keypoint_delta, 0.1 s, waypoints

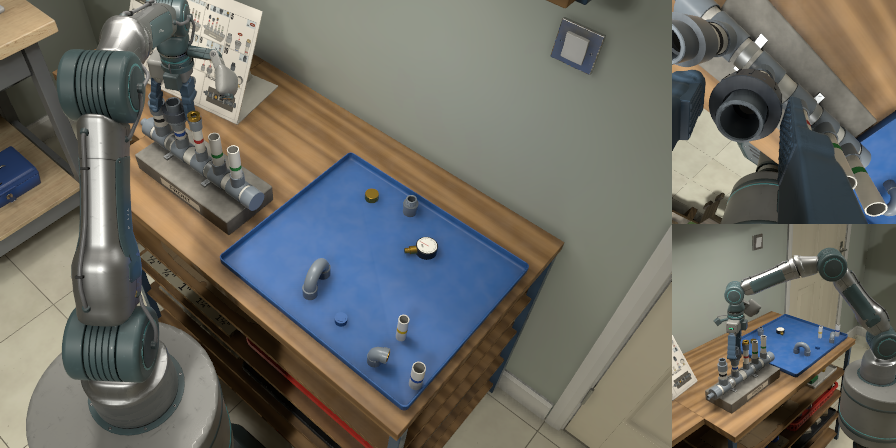R -325 1003 1135, -1 100 0, 97 1 -24, 65. Base. Camera 1209, 1 78 63, 100 -1 0

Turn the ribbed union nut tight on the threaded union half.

R498502500505501499496500500 B500501500
